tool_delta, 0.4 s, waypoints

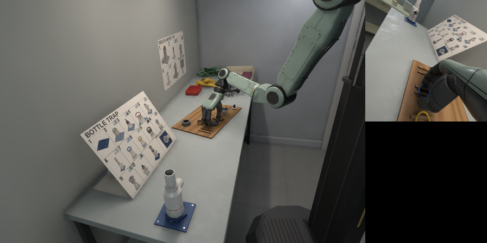R 116 589 1080, 0 100 0, -81 0 -59, 38, tips 20 27 149, 31 85 150, 8 84 150, -13 48 80. Base. Camera 617, -5 47 88, 100 10 0

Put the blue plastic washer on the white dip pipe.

R500500495500500500483t500503500i500497500m500497500r500500499
